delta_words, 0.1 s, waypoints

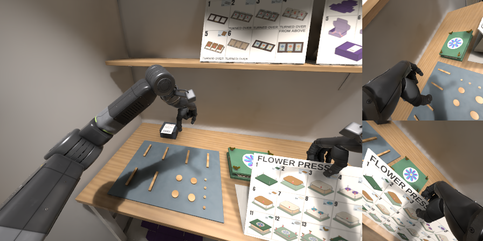R 448 337 250, -2 98 -21, 5 21 98, 26, tips 15 27 124, 21 67 126, 4 68 125, -12 68 122, -28 70 109. L 23 279 415, 0 100 0, -70 0 -71, 40, tips 15 -9 124, 15 -84 125, 6 -44 74, -10 -40 66, -21 -39 60. Base. Head 0 30. Camera 587, 0 53 85, 100 0 0

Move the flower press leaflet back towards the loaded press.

R up 22 away 5 open 1t499500500m500500500r500500500l500500501 L right 0 tipaway 0t500500500i500501500m500500500r500500500l500500500 B500500500 E499500
